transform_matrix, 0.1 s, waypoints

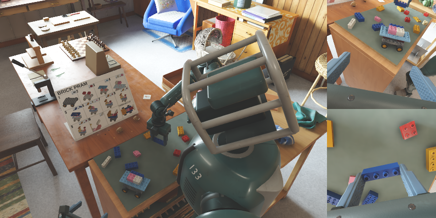R 264 -425 121, 1 0 -100, -89 46 -1, 63. L 485 -21 149, -30 -84 -45, -94 34 0, 110. Base. Camera 169 450 1055, 6 -77 -64, -100 -7 -1
right matrix: -0.459 -0.889 0.008 0.264 -0.889 0.459 0.002 -0.425 -0.005 -0.006 -1.000 0.121; gripper: 0.063
left matrix: -0.150 -0.941 -0.302 0.485 -0.422 0.338 -0.842 -0.021 0.894 0.001 -0.448 0.149; gripper: 0.110
base: 0.000 0.000 0.000

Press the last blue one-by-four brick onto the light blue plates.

right matrix: -0.432 -0.902 0.009 0.285 -0.902 0.433 0.002 -0.369 -0.005 -0.007 -1.000 0.133; gripper: 0.054
left matrix: -0.150 -0.941 -0.302 0.485 -0.421 0.338 -0.842 -0.021 0.894 0.001 -0.447 0.149
